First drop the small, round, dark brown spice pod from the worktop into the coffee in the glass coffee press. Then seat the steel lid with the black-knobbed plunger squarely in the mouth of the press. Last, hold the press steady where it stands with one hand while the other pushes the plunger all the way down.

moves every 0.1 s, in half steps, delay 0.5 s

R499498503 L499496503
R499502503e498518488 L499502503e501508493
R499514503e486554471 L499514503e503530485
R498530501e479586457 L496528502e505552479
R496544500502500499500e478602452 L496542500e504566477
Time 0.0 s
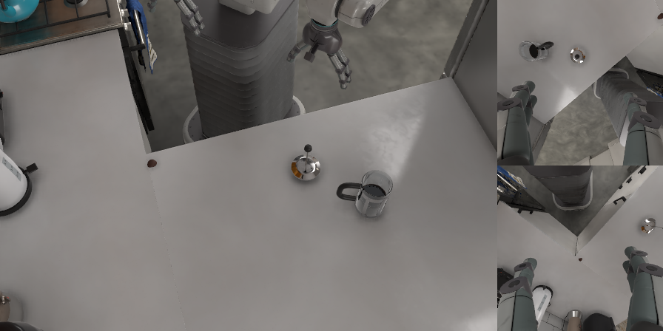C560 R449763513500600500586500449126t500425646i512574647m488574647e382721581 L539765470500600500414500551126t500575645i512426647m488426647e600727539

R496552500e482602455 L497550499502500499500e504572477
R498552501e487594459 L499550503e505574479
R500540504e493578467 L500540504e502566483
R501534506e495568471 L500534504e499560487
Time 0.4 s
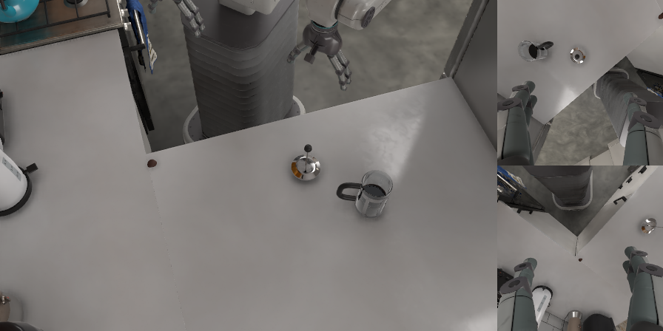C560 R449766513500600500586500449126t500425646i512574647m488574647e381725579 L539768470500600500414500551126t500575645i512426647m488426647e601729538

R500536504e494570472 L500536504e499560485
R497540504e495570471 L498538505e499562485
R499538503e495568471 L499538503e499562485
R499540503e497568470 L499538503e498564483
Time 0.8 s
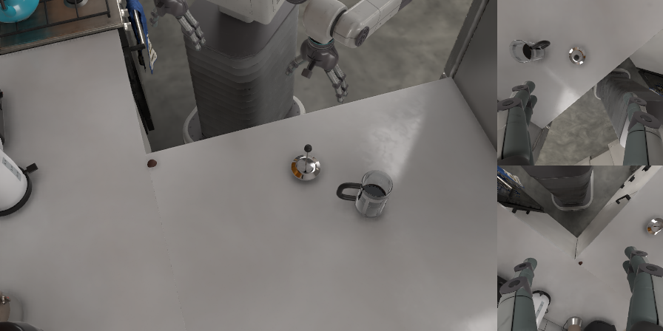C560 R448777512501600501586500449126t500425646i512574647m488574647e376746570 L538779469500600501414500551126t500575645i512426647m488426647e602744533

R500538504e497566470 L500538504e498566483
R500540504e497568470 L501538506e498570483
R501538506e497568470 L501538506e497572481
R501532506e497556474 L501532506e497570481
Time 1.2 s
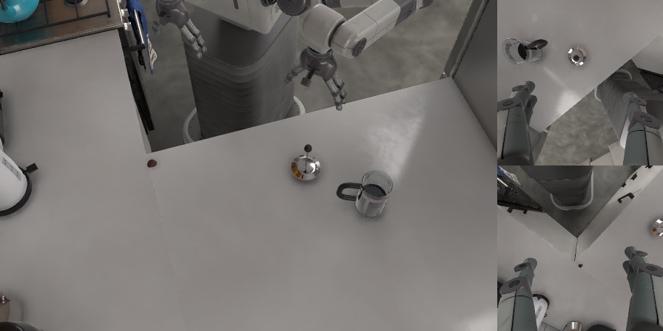C560 R448785512501600501586500449126t500425646i512574647m488574647e375760565 L538787470500600501414500551126t500575645i512426647m488426647e602757531

R502520508e500538479 L502520508498500501500e495562482
R502504508498500501500 Le496538489
R502496508 L502496508
hold
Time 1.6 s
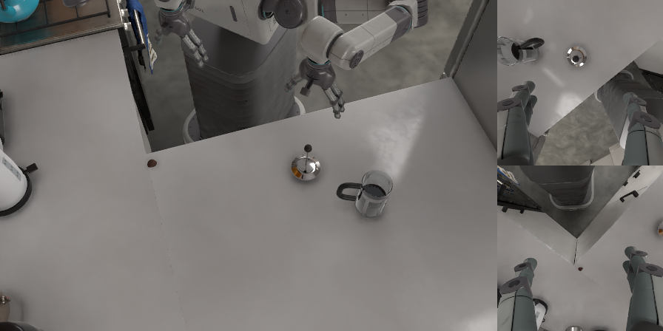C560 R448794512501600501586500449126t500425646i512574647m488574647e374774559 L538796470500600501414500551126t500575645i512426647m488426647e602771528

hold
hold
hold
hold
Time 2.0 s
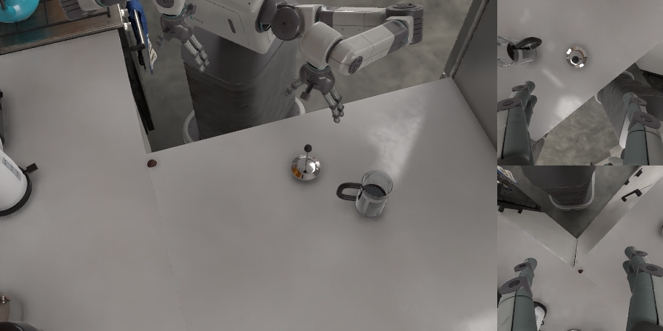C560 R449798513500600500586500449126t500425646i512574647m488574647e373782555 L538800470500600500414500551126t500575645i512426647m488426647e602784526

hold
hold
hold
hold
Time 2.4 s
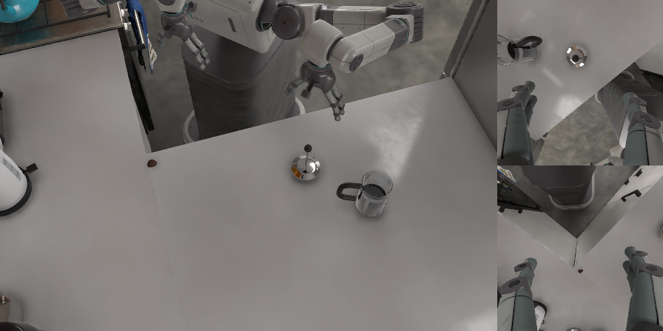C560 R449798513500600500586500449126t500425646i512574647m488574647e373782555 L539799470500600500414500551126t500575645i512426647m488426647e602783526

hold
hold
hold
L481504503500502512500t500498500i500502500m500502500e502506499
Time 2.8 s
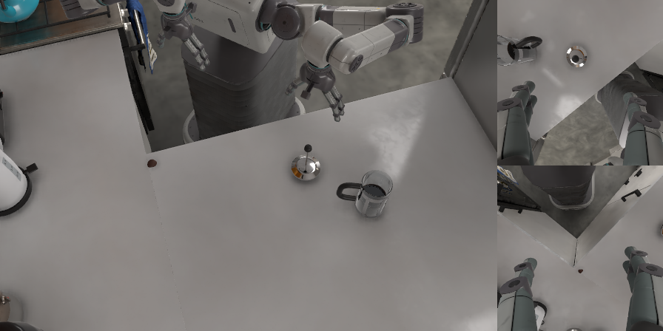C560 R449798513500600500586500449126t500425646i512574647m488574647e373782555 L539799470500600500414500551126t500575645i512426647m488426647e602783526

L463510504500506525500t500493500i500507500m500507500e505510504
L450514505500508534500t500488500i500512500m500512500e507508512
L447514504501508536500t500489500i500511500m500511500e509516509
L445514503501506538500t500491500i500511500m500511500e511532499
L445516503501508538500t500493500i500511500m500511500e511540496
L445516503501508538500t500495500i500511500m500511500
L445516503501508538500t500495500i500511500m500511500
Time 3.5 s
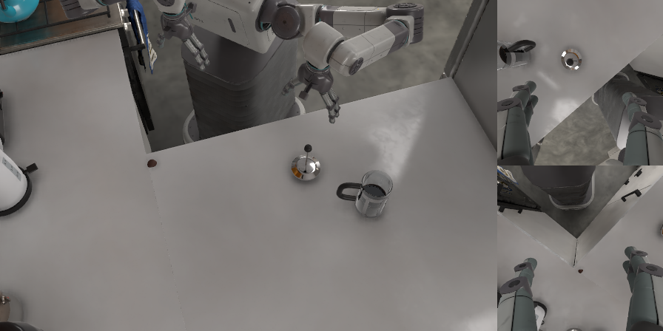C560 R449798513500600500586500449126t500425646i512574647m488574647e373782555 L534801470489599501416490553122t500570646i512431647m488431647e603785527

L442516502501506538500t500494500i500511497m500511497
L437516502500506534500t500492500i500511493m500511493
L419520501500502525500t500491499i500512487m500512487
L407522501502498512500t500491498i500512487m500512487e477540428
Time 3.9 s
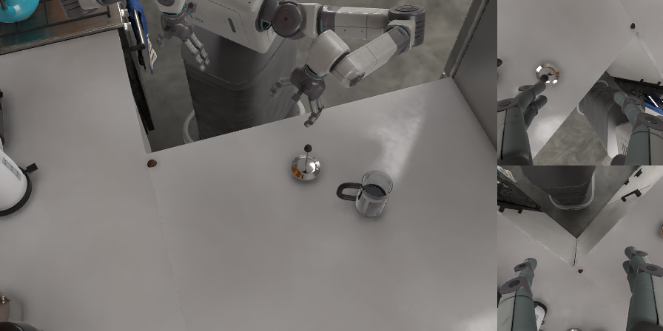C560 R449798513500600500586500449126t500425646i512574647m488574647e373782555 L523804470466594502423471557099t500560646i512443647m488443647e605789528

L407520501503492496500t500491494i500504493m500504493e456562392
L416514501503490485500t500491491i500503496m500503496
L421510498502486478500t500490487i500501498m500501498e404588359
L412512498502484474500t500490493i500501499m500501499e375576359
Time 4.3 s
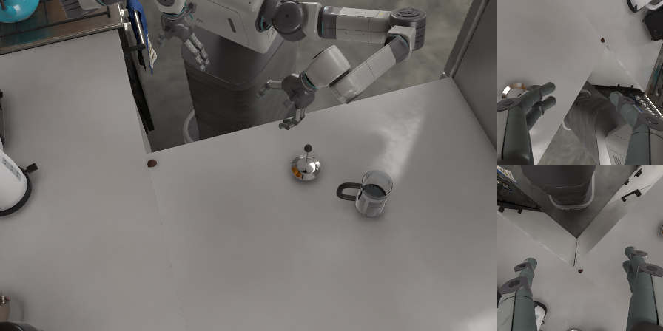C560 R449798513500600500586500449126t500425646i512574647m488574647e373782555 L508808470441580505438450560074t500551646i512460642m488460642e606795527

L399510499500484470500t500501500i500501499m500501499e354546370
L388514500501482468500t500501498
L385514499502480467500t500499496e344490412
L388514500502482467500t500496497i500502499m500502499e366460439
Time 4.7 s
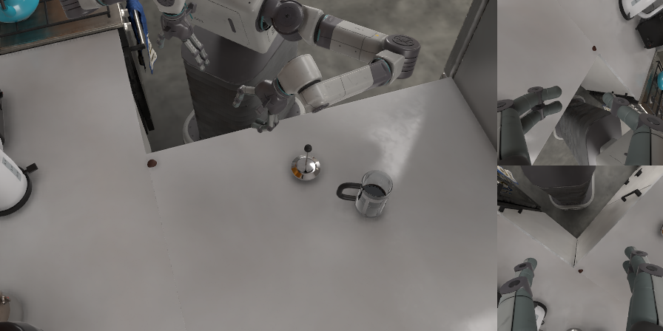C560 R449798513500600500586500449126t500425646i512574647m488574647e373782555 L492812469442582504434451557056t500540641i512468632m488468632e599806510

L388518500502482467500t500492499i500506498m500506498e374434457
L392524498502482470500t500500501i500501500m500501500e383430473
L396532498502482471500t500501499i500498501m500498501e385430486
L401544498502484474500e388442495
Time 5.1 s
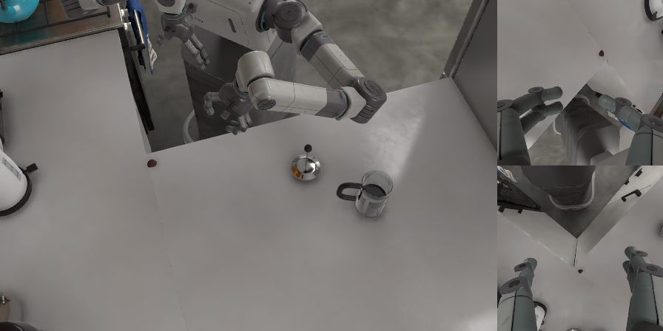C560 R449798513500600500586500449126t500425646i512574647m488574647e373782555 L470816468462593499418467546048t500535633i512469631m488469631e563816479

L404554500502484478500e399458503
L417566502500488488500t500500499e418490504
L428576503500492496500
L441582505500494500500
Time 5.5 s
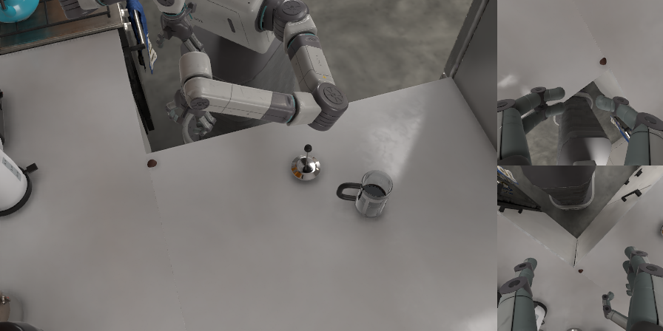C560 R449798513500600500586500449126t500425646i512574647m488574647e374782555 L450820467483599499408485535039t500529631i512473630m488473630e543805473

L454584507500494500500
L467576507500494500500
L476568506500496500500
L485558506500496500500
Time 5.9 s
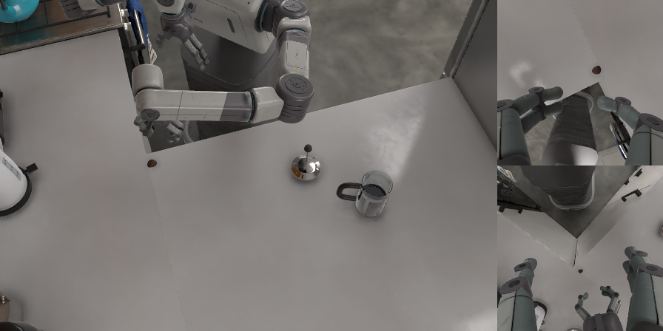C560 R449798513500600500586500449126t500425646i512574647m488574647e374782555 L431832466499600499403499525045t500532630i512470631m488470631e523796473

L490552508
L494540506500498500500
L497530506
L497514504
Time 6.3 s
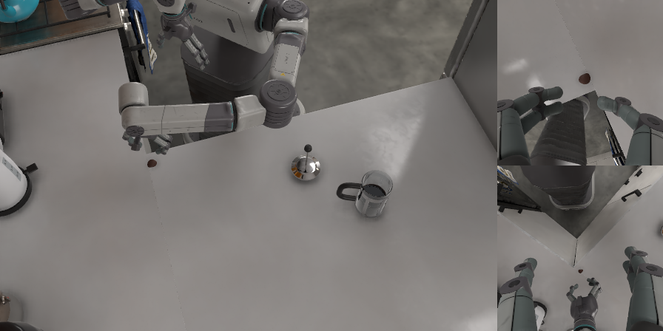C560 R449798513500600500586500449126t500425646i512574647m488574647e374782555 L421849466500600500402500520045t500532630i512470631m488470631e514802473

hold
hold
hold
hold
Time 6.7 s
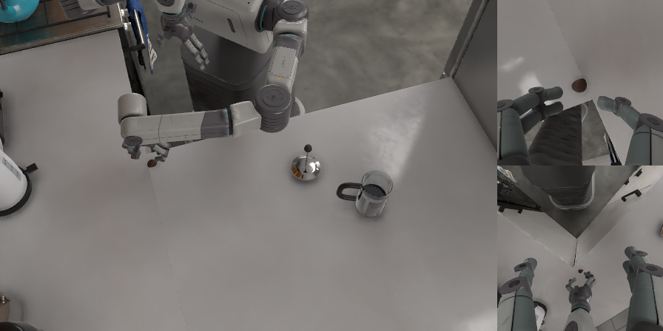C560 R449798513500600500586500449126t500425646i512574647m488574647e374782555 L418860467501600500402501518045t500532630i512470631m488470631e512807473

hold
L502494504
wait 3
L502508504t500498500
L503520505t500496499i500502499m500502499
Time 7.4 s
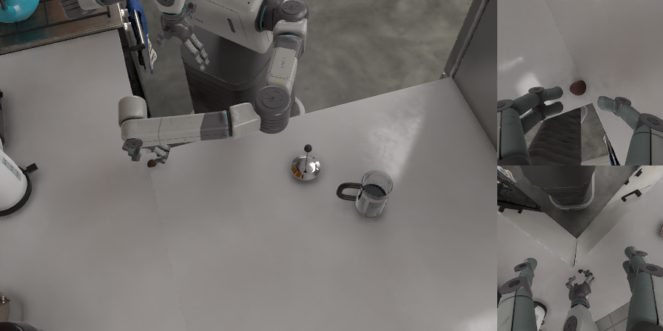C560 R449798513500600500586500449126t500425646i512574647m488574647e374782555 L418863467501600500402501518045t500532630i512470631m488470631e511808473

L504528507t500498500i500502500m500502500
L503526505t500498499i500502499m500502499
L502522504t500501500i500501500m500501500
L502520504
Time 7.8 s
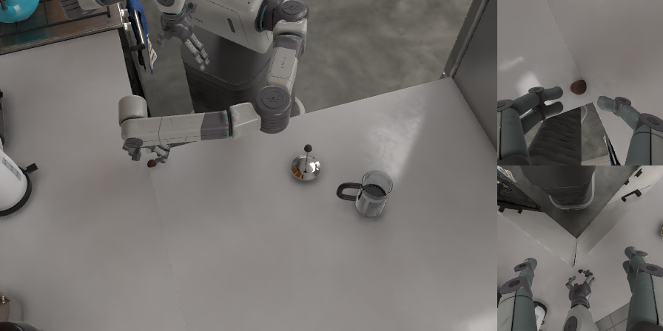C560 R449798513500600500586500449126t500425646i512574647m488574647e374782555 L418862467501600500402501518045t500532630i512470631m488470631e512808473

L501516502
L501510502
hold
L499498503
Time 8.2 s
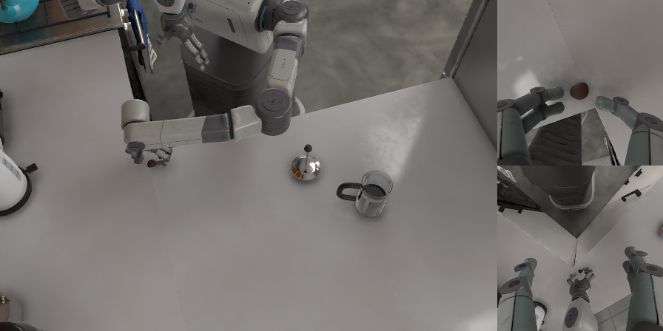C560 R449798513500600500586500449126t500425646i512574647m488574647e374782555 L419868468501600500402501518040t500529629i512471630m488471630e512811473

hold
hold
hold
hold
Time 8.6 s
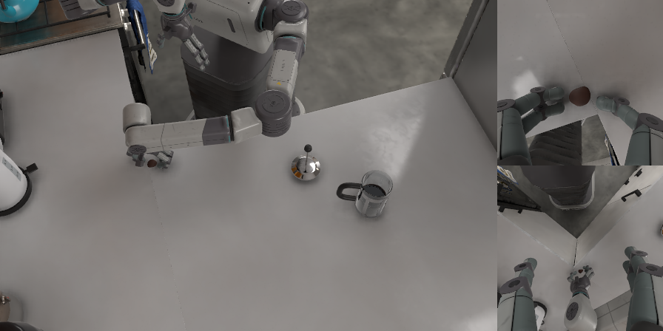C560 R449798513500600500586500449126t500425646i512574647m488574647e374782555 L419872468501600500402501518041t500530629i512472630m488472630e513812473

L499500503
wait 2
L501502502
hold
Li500500501m500500501
hold
Lt500497501i500502501m500502501
L499500503t500495501i500505501m500505501
hold
Lt500496500i500505500m500505500
L502500504i500505500m500505500
L502498504t500498500i500505500m500505500
Lt500498500i500505500m500505500
L501500502t500497500i500505500m500505500
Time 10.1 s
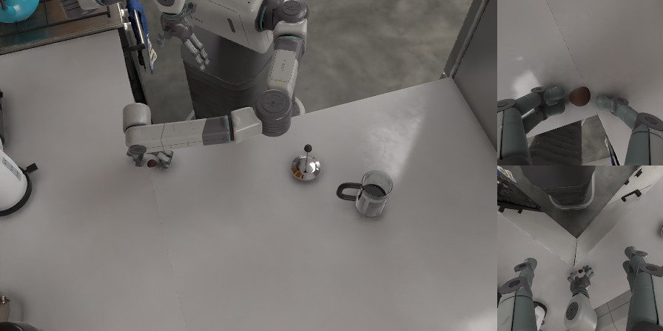C560 R449798513500600500586500449126t500425646i512574647m488574647e374782555 L419872468501600500402501518038t500528629i512473631m488473631e512812473

Lt500496500i500505500m500505500
L501498502t500496500i500505500m500505500
Lt500501500i500499500m500505500
L501500502i500499500m500505500
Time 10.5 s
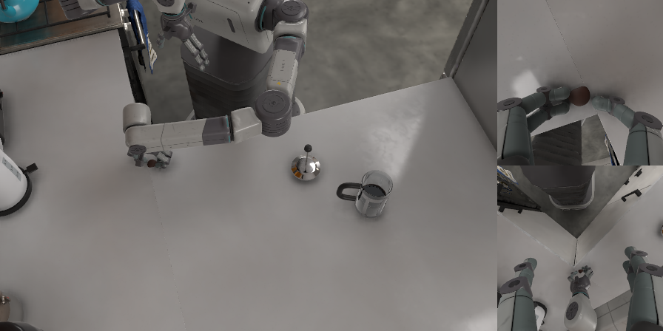C560 R449798513500600500586500449126t500425646i512574647m488574647e374782555 L419872468501600500402501518028t500524629i512479631m488479631e512812473

Lm500505500
Lt500498500i500501500m500500499
Lt500495499i500503499m500501499
Lt500494499i500504499
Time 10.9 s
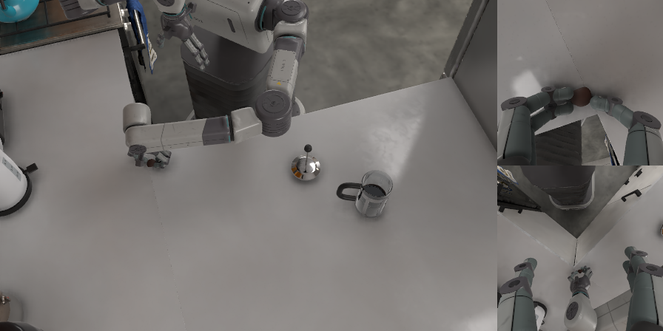C560 R449798513500600500586500449126t500425646i512574647m488574647e374782555 L419871468500600500402500518021t500522630i512483631m488485631e512812473

hold
Lm500501500
Li500505499
hold
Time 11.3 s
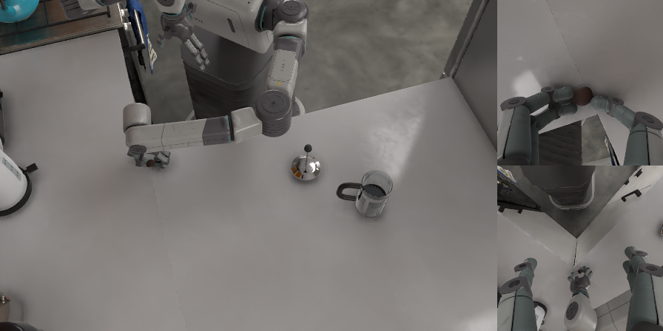C560 R449798513500600500586500449126t500425646i512574647m488574647e374782555 L419872468501600500402501518019t500523629i512483631m488489630e513812473

hold
L511492499500498500500
L521480497
L535466492498496501500
L546452488496494500500t500498499i500503499
L559442486496492500500
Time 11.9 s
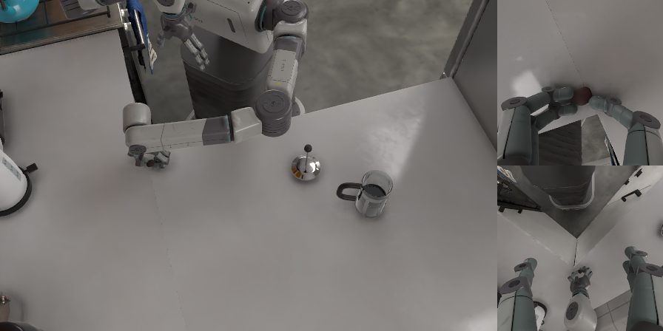C560 R449798513500600500586500449126t500425646i512574647m488574647e374782555 L419872468500600500402500518017t500520630i512483631m488489630e512812473

L569432485496492500500
L574428482496490497500
L578424480496488497500
L581426481495490498500
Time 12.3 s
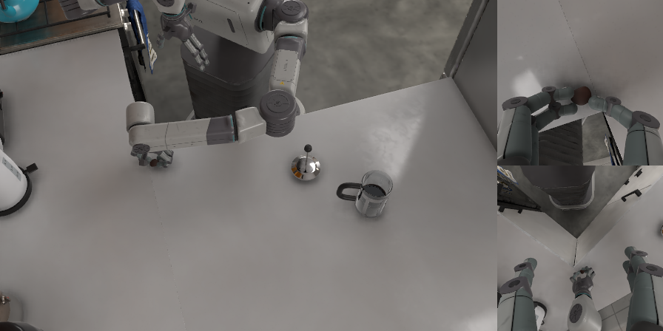C560 R449798513500600500586500449126t500425646i512574647m488574647e374782555 L423868467500600500401500517016t500520630i512484631m488489630e517811472

L582430480495490498500
L585434481495490498500
L590440480493488499500
L594446480490490499500
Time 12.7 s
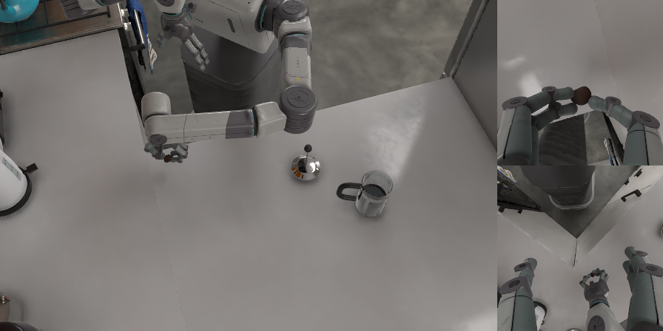C560 R449798513500600500586500449126t500425646i512574647m488574647e374782555 L438854463501600496400501509016t500520630i512484631m488489630e533804472

L598454478486490496500
L596460479486490496500e573490529
L600468479484488495500e576494534
L603476480484488495500e575504537
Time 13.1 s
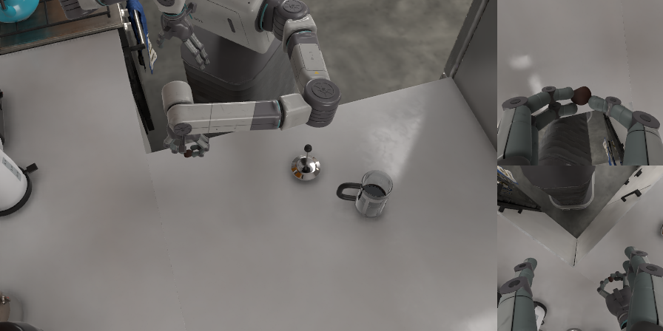C560 R449798513500600500586500449126t500425646i512574647m488574647e374782555 L456840458501600492400501502016t500520630i512484631m488489630e549800475

L605482479484488495500e575510541
L603490480485490497500
L605492479485490497500
L606496481485488497500
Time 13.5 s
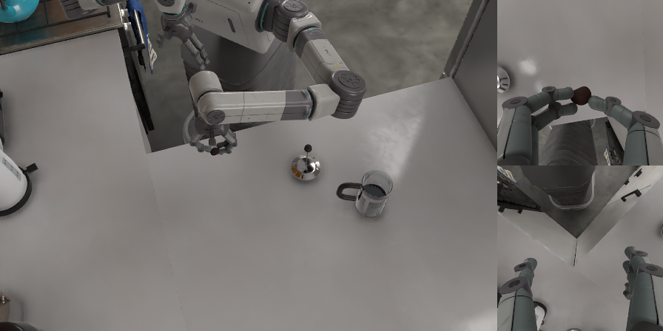C560 R449798513500600500586500449126t500425646i512574647m488574647e373782555 L476831453503598483400502494016t500520630i512484631m488489630e565799481

L606496481484488495500
L608498480484488495500
L606500481485490497500
L603498480485490497500
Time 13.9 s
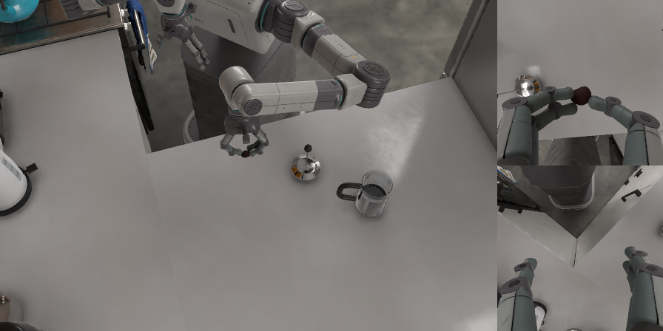C560 R449798513500600500586500449126t500425646i512574647m488574647e373782555 L496829449507596473401503487016t500520630i512484631m488489630e578801489

L605498479484488495500
L605498479484488495500
L604498482485488497500e538528566
L608498480483488498500
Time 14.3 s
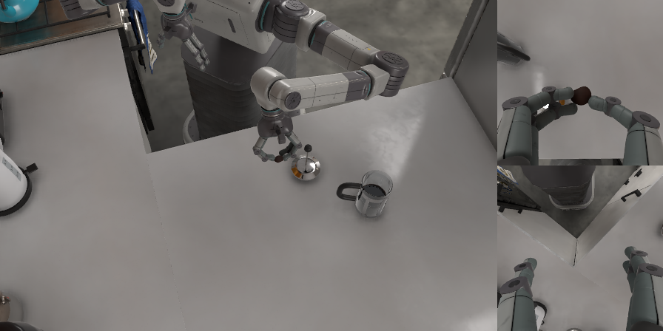C560 R449798513500600500586500449126t500425646i512574647m488574647e373782555 L521829443512592462403504477016t500520630i512484631m488489630e595807505

L603498480483490498500
L599502480486490496500
L589504483489492497500
L578508484492494498500e511518537
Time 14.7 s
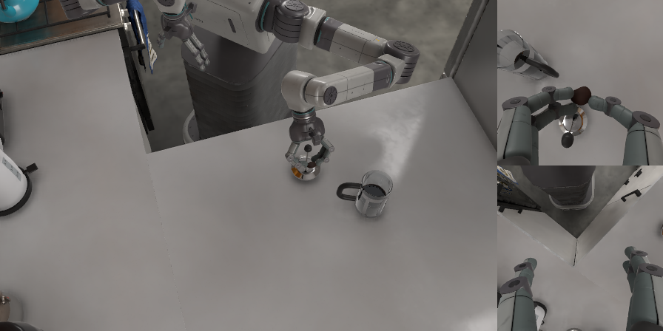C560 R449798513500600500586500449126t500425646i512574647m488574647e373782555 L540829439517587455405503470016t500520630i512484631m488489630e603811516

L568510488493496499500
L556510490i500504498
L546512493
L533506493
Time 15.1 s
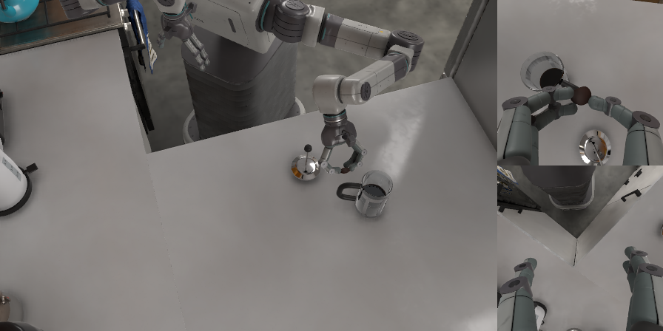C560 R449798513500600500586500449126t500425646i512574647m488574647e373782555 L564830434523581446407501462016t500520630i512484631m488489630e609816533

L523504496
L513500499499500498500
hold
hold
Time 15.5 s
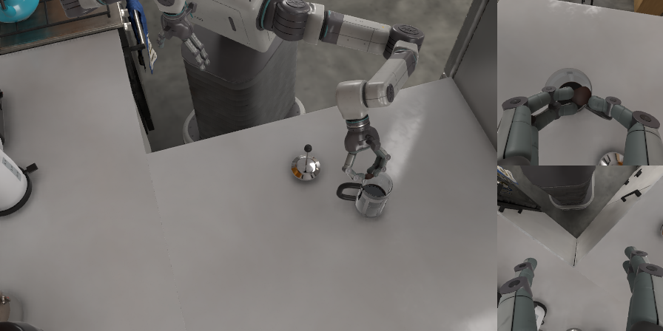C560 R449798513500600500586500449126t500425646i512574647m488574647e373782555 L577832431524579444408500460016t500520630i512484631m488489630e610819538

hold
hold
hold
L497496504
